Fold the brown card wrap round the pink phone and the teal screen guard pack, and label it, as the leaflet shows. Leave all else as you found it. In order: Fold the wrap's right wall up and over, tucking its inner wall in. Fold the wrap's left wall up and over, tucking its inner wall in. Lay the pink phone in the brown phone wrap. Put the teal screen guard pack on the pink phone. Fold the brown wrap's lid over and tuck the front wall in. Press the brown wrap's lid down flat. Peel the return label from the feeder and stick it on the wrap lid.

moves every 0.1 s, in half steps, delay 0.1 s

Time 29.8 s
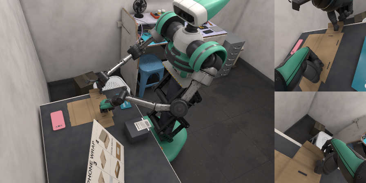C544 R447749500503600492462509592017t517523607i517567608m506543575r490540566l479539559e509689546 L465747452499600500595501470000t521456580i517453624m506456575r490460566l478461560e570694420

R501498496506500502500i501495500
R499498496506500502500t500504499i500498499
R499498496506500502500t501511497i501493496m500500498r500500498l500500499
R499498496506500502500t501517494i502488492m500500497r500500497l500500497 Li498487503
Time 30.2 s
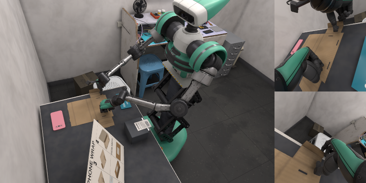C544 R447749500501600496462504593016t517522607i518563608m506543574r490540566l479539559e509689545 L465747452499600500595501470000t521456580i517453624m506456575r490460566l478461560e570694420

R499498496t501518493i503484490m500500497
Rt501512496i502488493m500500497r500500497l501501498
Rt501510498i501490497m500500497r500500497l501501498
Ri501490497l501501498
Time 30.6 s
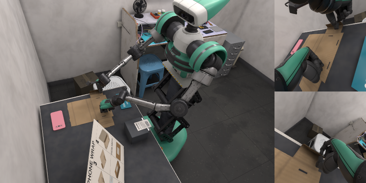C544 R448748500500600498462502593000t518537602i520553602m506543570r490540562l479540556e509689544 L465747452499600500595501470000t521456580i517453624m506456575r490460566l478461560e570694420

Rt502510496i502488495m500500497r500500497l500500498
Rt502511494i503485492m500500497l500500498 Li498486503
Rt502512493i503484491r500501497l500500498
Rt502513492i503483490m500500497l500501498
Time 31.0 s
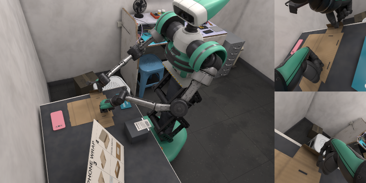C544 R447748500500600498462501593000t518539604i520553605m506543567r490540560l479541554e509689544 L465747452499600500595501470000t521456580i517453624m506456575r490460566l478461560e570694420

Rm500501498r500501498l500501498
R502500494499500502500r500501498
R503490491499500508500m500501499 Li497485504
R505482487497500516500
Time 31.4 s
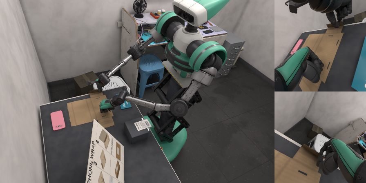C544 R447748500498600499463501593000t517539605i520552606m506544564r490541557l478542551e509689545 L465747452499600500595501470000t521456580i517453624m506456575r490460566l478461560e570694420

R506478483497500522500i503483488m500501499r500502499
R507480479495500526500e504508518 Li497484504
R508482475493500527500 Li497482504
R509486474490498522500
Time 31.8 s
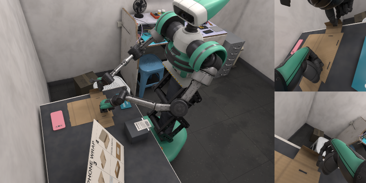C544 R448742498481598496463496593000t518539605i520552606m506545563r490543556l478542551e510691549 L465747452499600500595501470000t521456580i517452624m506456575r490460566l478461560e570694420

R509490474494498513500 Li498485503
R505494479 Li498488503
R501498485
R498502493
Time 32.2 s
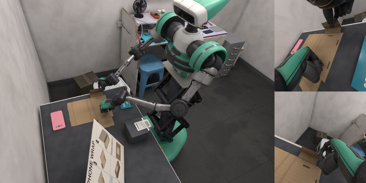C544 R449739493473596493463496593000t518539605i520552606m506545563r490543556l478542551e511692548 L466747452499600500595501470000t521456580i517452625m506456575r490460566l478461560e570694420

hold
Li498488503
Li498489503
Rt501512494i503486490
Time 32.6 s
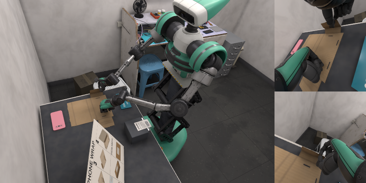C544 R449739493473596493463496593000t518539605i520552606m506545563r490543556l478542551e511692548 L465747452499600500595501470000t521456580i517452625m506456575r490460566l478461560e570694420

Rt500505497i501494496
Rt500499500i501500500
Ri500501500
Rt500498500i499502500 Li498489503
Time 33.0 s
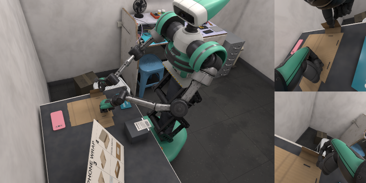C544 R449740493473596493463497593000t518537605i520553607m506545563r490543556l478542551e511692548 L465747452499600500595501470000t521456580i517452624m506456575r490460566l478461560e570694420

Rt500498500i499502500 Li498490502
Rt501495501i500505500m500500501
Rt500490500i499513500m500499505r500499502l500500503
Rt499486501i498520499m500498507r500498506l500499503 Li498488503
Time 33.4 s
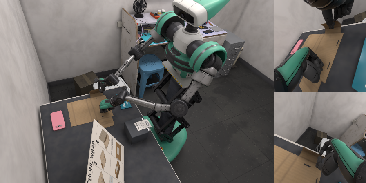C544 R449740493473596493463497593005t518532606i519560607m506545564r490543556l478542552e511692548 L465747452499600500595501470000t521456580i517452624m506456575r490460566l478461560e570694420

Rt497483503i496525498m500498508r500498504l501498506 Li498491503
Rt496485510i496521507m500500506r500498506l500499503 Li499493503
Rt497489509i498511510m500501504r500499505l500500503 Li499494502
Rt497493506i499502509l500500502 Li499496502
